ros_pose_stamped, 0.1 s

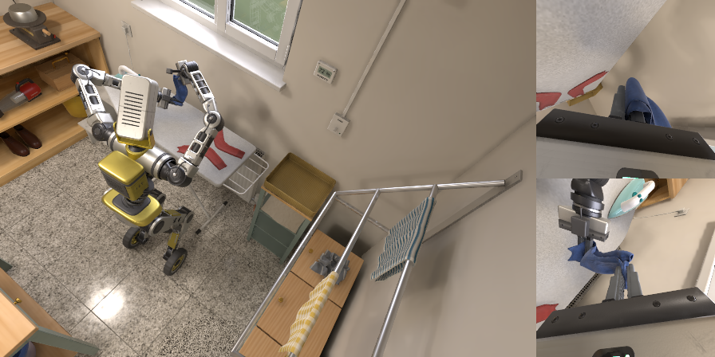R 506 145 1189, 31 64 -70, 31 63 71, 7. L 504 155 997, 63 -64 -44, 73 30 62, 5. Base. Camera -514 -780 2195, 58 16 -80, 48 -86 18
right_pose: {position: {x: 0.5058, y: 0.1445, z: 1.1892}, orientation: {x: 0.210, y: 0.899, z: 0.375, w: 0.086}}
right_gripper: {position: 0.0071}
left_pose: {position: {x: 0.5044, y: 0.1548, z: 0.9975}, orientation: {x: 0.593, y: 0.605, z: -0.007, w: 0.531}}
left_gripper: {position: 0.0050}
base: {forward: 0.0000, left: 0.0000, turn_left: 0.000}

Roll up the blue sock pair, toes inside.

right_pose: {position: {x: 0.5039, y: 0.1467, z: 1.1830}, orientation: {x: 0.210, y: 0.899, z: 0.375, w: 0.085}}
right_gripper: {position: 0.0074}
left_pose: {position: {x: 0.5045, y: 0.1546, z: 0.9981}, orientation: {x: 0.517, y: 0.672, z: -0.071, w: 0.525}}
left_gripper: {position: 0.0068}
base: {forward: 0.0001, left: 0.0000, turn_left: 0.000}
